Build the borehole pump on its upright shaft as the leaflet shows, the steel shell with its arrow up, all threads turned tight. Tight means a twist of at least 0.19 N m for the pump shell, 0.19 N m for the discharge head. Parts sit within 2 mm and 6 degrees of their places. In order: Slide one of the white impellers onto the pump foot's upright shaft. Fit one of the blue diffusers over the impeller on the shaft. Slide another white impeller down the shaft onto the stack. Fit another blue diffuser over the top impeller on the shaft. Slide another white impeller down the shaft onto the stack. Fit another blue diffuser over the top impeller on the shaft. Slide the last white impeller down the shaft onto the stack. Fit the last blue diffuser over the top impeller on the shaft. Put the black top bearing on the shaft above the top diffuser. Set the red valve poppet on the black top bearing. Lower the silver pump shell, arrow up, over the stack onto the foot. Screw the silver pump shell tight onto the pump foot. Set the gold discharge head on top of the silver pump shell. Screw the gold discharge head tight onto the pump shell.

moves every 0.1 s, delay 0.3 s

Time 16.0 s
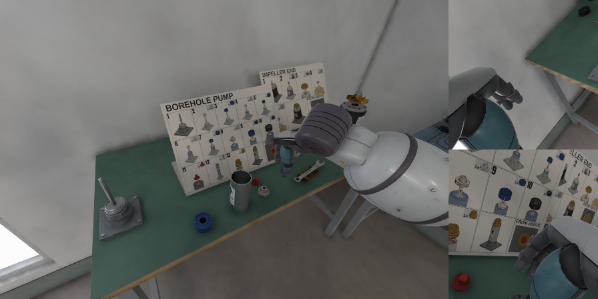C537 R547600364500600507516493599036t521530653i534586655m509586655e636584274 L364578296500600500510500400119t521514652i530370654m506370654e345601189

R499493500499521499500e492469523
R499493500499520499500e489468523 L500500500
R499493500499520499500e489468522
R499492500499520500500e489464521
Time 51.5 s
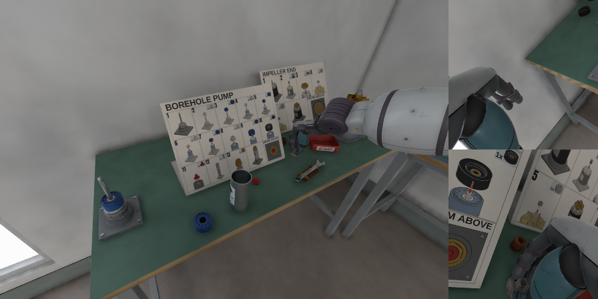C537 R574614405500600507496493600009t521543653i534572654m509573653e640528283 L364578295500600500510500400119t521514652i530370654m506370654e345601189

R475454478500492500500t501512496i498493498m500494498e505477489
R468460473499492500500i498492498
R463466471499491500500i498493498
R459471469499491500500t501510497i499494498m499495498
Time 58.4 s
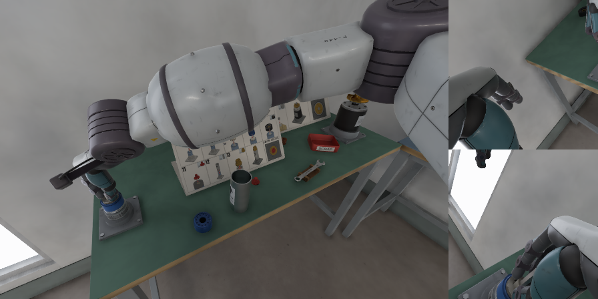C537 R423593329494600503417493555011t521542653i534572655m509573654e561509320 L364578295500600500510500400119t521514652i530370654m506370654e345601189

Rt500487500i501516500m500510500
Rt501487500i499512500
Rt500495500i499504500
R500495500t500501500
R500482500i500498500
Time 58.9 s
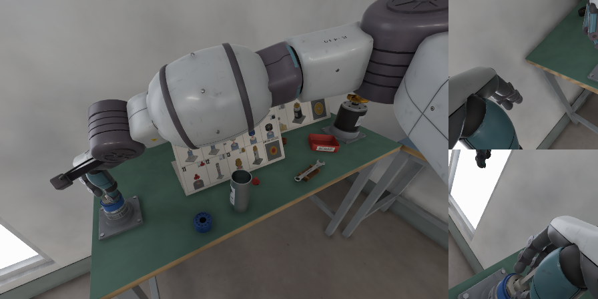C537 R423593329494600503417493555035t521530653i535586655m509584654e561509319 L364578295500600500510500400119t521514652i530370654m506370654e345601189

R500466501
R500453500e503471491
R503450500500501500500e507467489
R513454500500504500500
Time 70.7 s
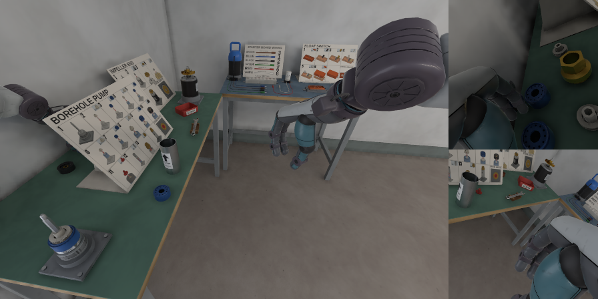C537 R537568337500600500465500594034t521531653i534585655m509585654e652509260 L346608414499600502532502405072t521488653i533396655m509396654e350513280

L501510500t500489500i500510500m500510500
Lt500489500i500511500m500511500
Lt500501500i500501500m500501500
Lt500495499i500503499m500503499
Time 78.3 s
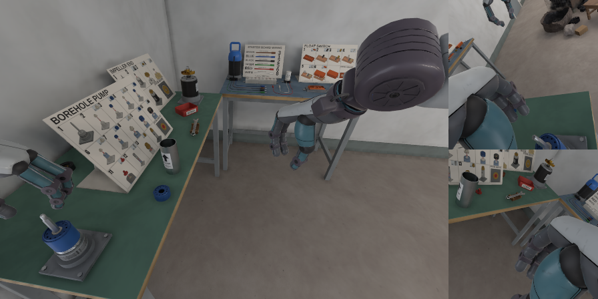C537 R537568337500600500465500594034t521531653i534585655m509585654e652509260 L407570306502600501407502463058t521480653i534403654m509402654e329570214

L476467542500486500500t500503500i500499500m500499500
L475471544501485500500t500501500i500501500m500501500
L474474545501484500500t500497500i500501500
L473477547501482500500t501485497i499506499m500507498
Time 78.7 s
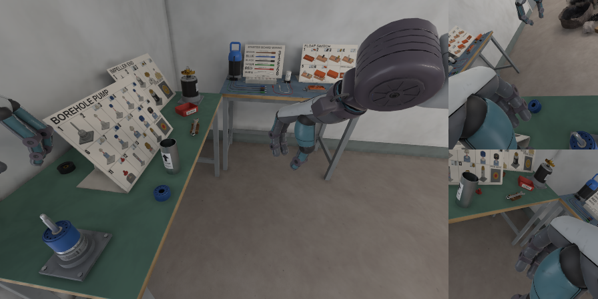C537 R537568337500600500465500594034t521531653i534585655m509585654e652509260 L399553320503600501413503451040t521472653i533412654m509411654e326555222

L473480548501481500500t500498500i500501500m500501500
L473485550502481501500t500498500m500501500
L474489551502481501500t500493499i500503500m500504500
L475495552502481501500t500502501i500499501m500499501e506469517
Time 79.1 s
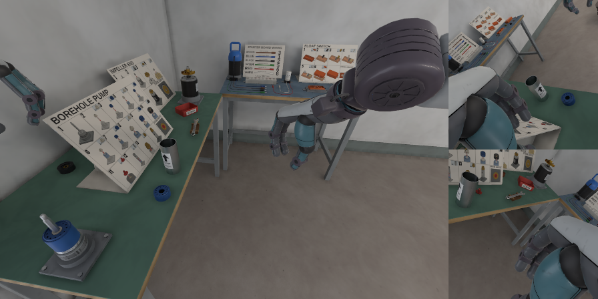C537 R537568337500600500465500594034t521531653i534585655m509585654e652509260 L389543339503600501426503433030t522465652i533414654m509414653e326538228

L475501553502482501500t500505501i500500501m500499501
L477510554502484501500
L480516554502487501500
L484524552502490500500
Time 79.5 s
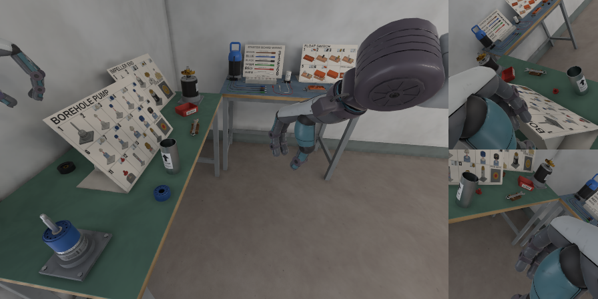C537 R537568337500600500465500594034t521531653i534585655m509585654e652509261 L379538359503600503446504416029t522464652i533415654m509415654e328523235

L486529550502493500500
L489534548
L492538545
L494543543502501501500
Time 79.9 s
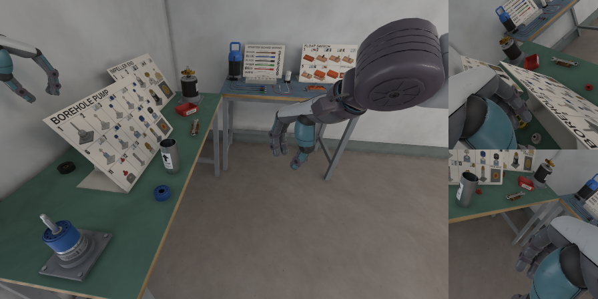C537 R537568337500600500465500594034t521531653i534585655m509585654e652509261 L372545381503600504461504408036t522470653i533414655m509414655e333511245

L496545541502503501500
L497548538501504501500
L499550535501505500500
L500553531502505500500
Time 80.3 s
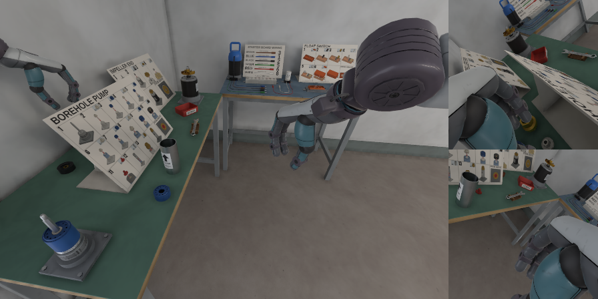C537 R537568337500600500465500594034t521531653i534585655m509585654e652509261 L369559399502600504461505408036t522470653i533414655m509414655e340506260

L500554527502505500500
L501555520501504500500
L502553515501503500500
L502546508
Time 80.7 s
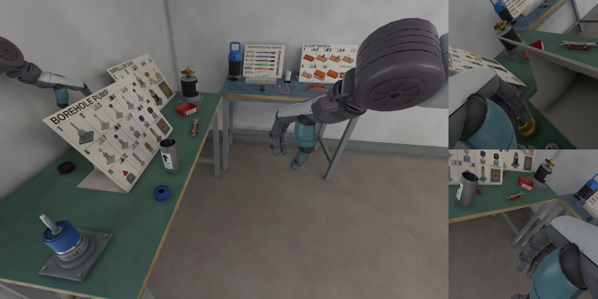C537 R537568337500600500465500594034t521531653i534585655m509585654e652509260 L369578413503600505455506411036t522470653i533414655m509414655e347511275

L501537504
L501529500
L501524499
L500515499
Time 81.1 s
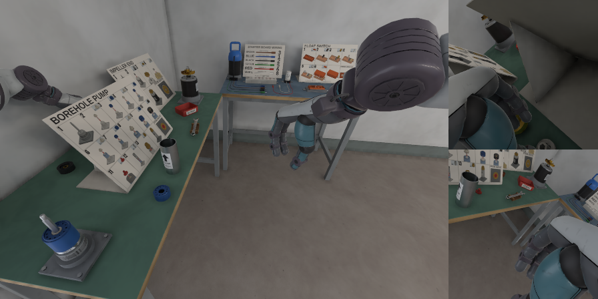C537 R537569337500600500465500594034t521531653i534585655m509585654e652509260 L370598419503600505452506413036t522470653i533414655m509414655e351520284

hold
hold
hold
L500508500501500500500
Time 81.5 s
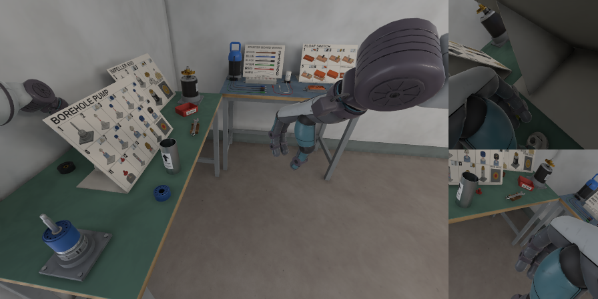C537 R537568337500600500465500594034t521531653i534585655m509585654e652509260 L370606419503600506452507412036t522470653i533414655m509414655e351525285

L500515501t500498500i500503500m500502500
L500520501t500494500i500506500m500505500
L500517501t500491500i500509500m500509500
L500511500t500489500i500511500m500510500
Lt500491500i500507500m500505500
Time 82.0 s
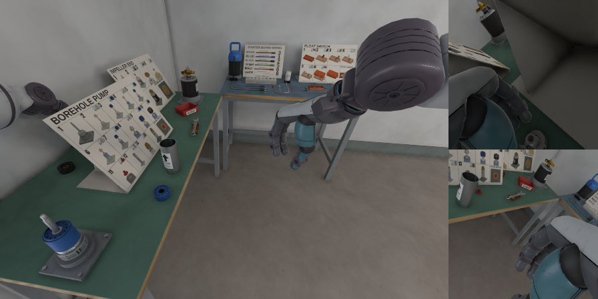C537 R537568337500600500465500594034t521531653i534585655m509585654e652509261 L370609419503600507452507413035t522470653i533415655m509414655e351526286

Lt500496500i500505500m500505500
Lt500500499i500503499m500501500
Lt501491497i499507498m500505498
Lt501485495i499509497m500507497
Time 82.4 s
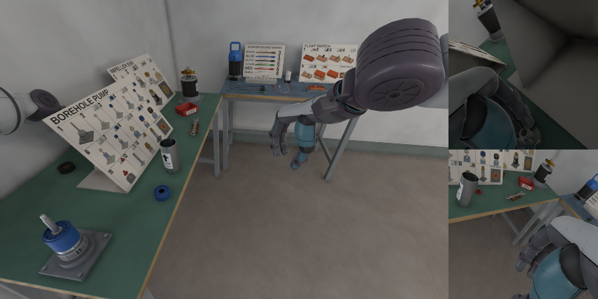C537 R537568337500600500465500594034t521531653i534585655m509585654e652509260 L370613419503600507452507413014t522459654i534425655m509424655e352528287

Lt501491498i499505499m500504499
L500492499i499506498m500502499
L500477498500501500500t502491497
L499460494
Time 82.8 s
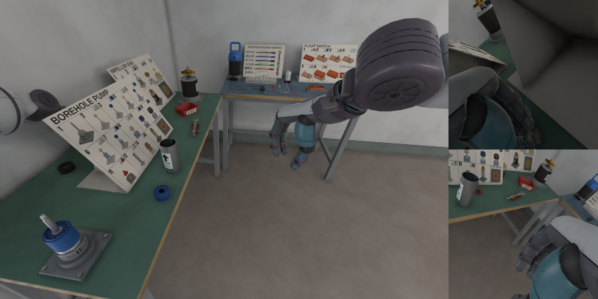C537 R537568337500600500465500594034t521531653i534585655m509585654e652509260 L370613419503600507452507413008t521457653i534428655m509428653e351528287

L499449487500502500500i499507498m500503499
L499446479500501500500t502491498
L499447472499499500500t502489497i498508498
L498451466499497500500t502488497m499504499
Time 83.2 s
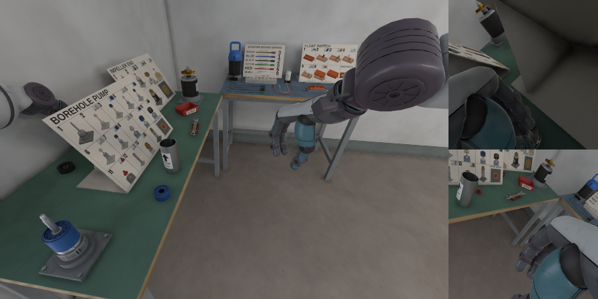C537 R537569337500600500465500594034t521531653i534585655m509585654e652509260 L370605418503600507451508413008t521457652i534428655m509428653e350525284

L496454462499496500500
L496458458499495499500t502489497m500503499
L496460456499494499500t502491498i499507498m500502499
L496463453499494499500t502493498i499506498m500501499
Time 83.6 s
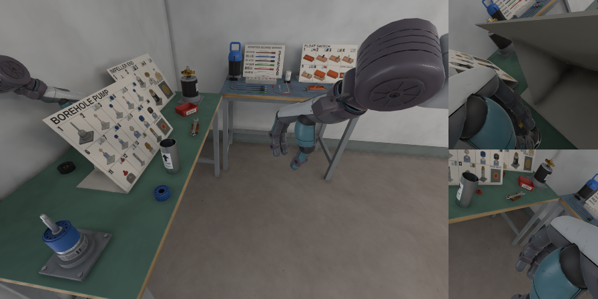C537 R537569337500600500465500594034t521531653i534585655m509585654e652509260 L369584408503600507452508413008t521457653i534428655m509429653e343516271

L496466451499495500500t502494499i499505498
L496470449499495500500t502495499m501500500
L496472447499496500500t502496499i499504498
L497476445
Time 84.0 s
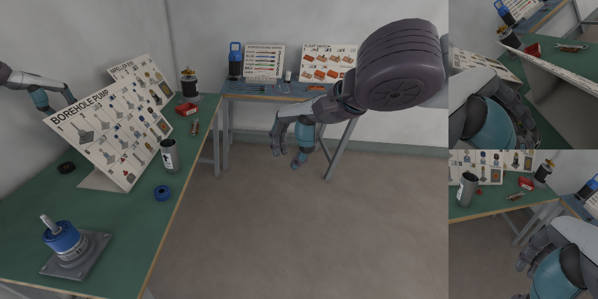C537 R537569337500600500465500594034t521531653i534585655m509585654e652509260 L367568390503600508459508409008t521457653i534428655m509429654e334515252

L499479444t501496499i499504499m499500500
L503483444498504499500t501495499
L508487443498507499500t501494498i499505498m499501499
L516491444498512500500i499505498
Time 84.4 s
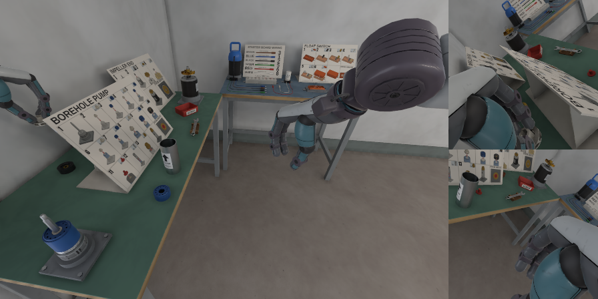C537 R537568337500600500465500594034t521531653i534585655m509585654e652509260 L365556369502600509464509407009t522457653i534428655m510429654e327530234

L525495446498515500500m500501500e502535483
L532499450498518500500t501493498i499506499m500501500e502526485
L538502453498519499500t502489497i498508498m500503499
L541505457498519499500
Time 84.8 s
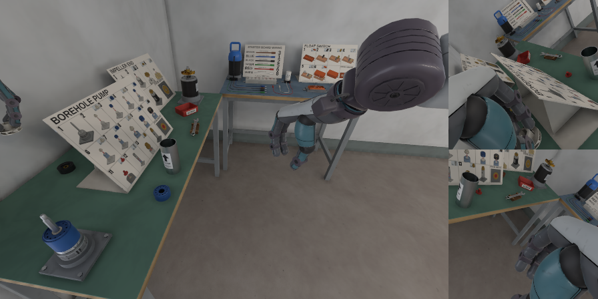C537 R537568337500600500465500594034t521531653i534585655m509585654e652509260 L368551346503600508457509410008t522457653i534428655m508429653e326551223

L544507459498519499500
L545511461498519500500t502491498
L545516462498518500500t502492498i499507497m500502499
L542523465499518499500t502493499i499506498m500501500
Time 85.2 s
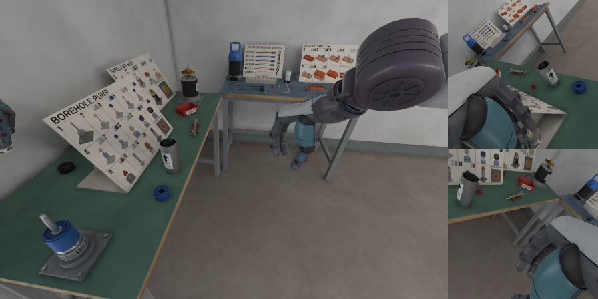C537 R537568337500600500465500594034t521531653i534585655m509585654e652509260 L385551325504600507434508426007t521457653i534428655m508429653e327563217

L537532468499517499500t502494498e505519489
L528535475498515499500
L517533484498511499500t501495499i499505499m500501500
L508524493499506498500t501496499
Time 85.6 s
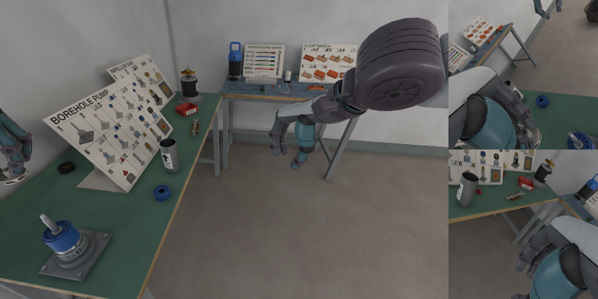C537 R537568337500600500465500594034t521531653i534585655m509585654e652509260 L400557312504600506419507442007t521457653i534429655m509429653e329568215

L503512498t501495499
Lt501496499m500500499
Lt501497499i499504498
Lt501498500i499503499m500499500
